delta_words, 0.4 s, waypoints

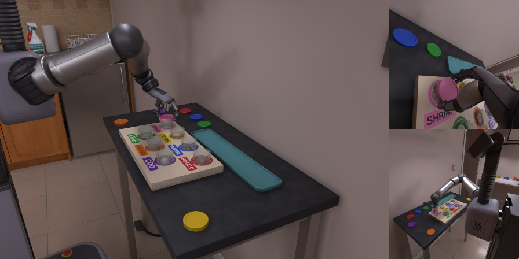R -113 408 1080, 0 100 0, 93 0 -36, 53, tips 13 7 105, 20 72 105, 5 72 105, -8 36 47. Base. Camera 1336, -1 40 92, 100 2 0

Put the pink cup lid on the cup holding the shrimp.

R left 1 down 3 near 1 close 15t501512499i499494500m500493499r500500500 B500500500
